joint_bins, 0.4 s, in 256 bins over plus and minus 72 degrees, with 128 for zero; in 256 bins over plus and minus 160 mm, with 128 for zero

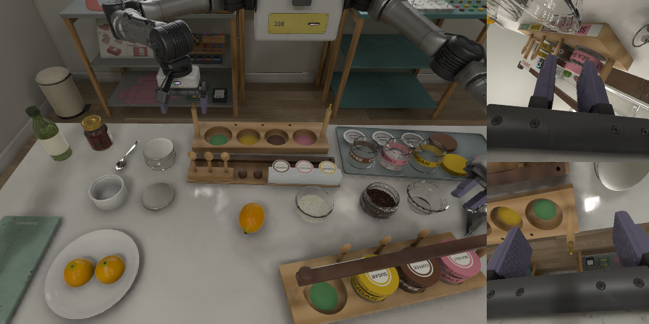R joints 87 59 -79 102 90 -99 43, 518 -344 193, 0 0 -100, 0 -100 0, 94. L joints 73 35 -70 37 124 -64 129, 741 335 94, 38 -70 -61, 67 66 -34, 26. Torso joints 382. Base. Camera 1133 -179 646, -68 -1 -74, -1 100 -1

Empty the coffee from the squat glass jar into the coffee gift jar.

128 128 128 128 128 128 128 255 128 128 129 130 127 128 125 88 128 128 128 128
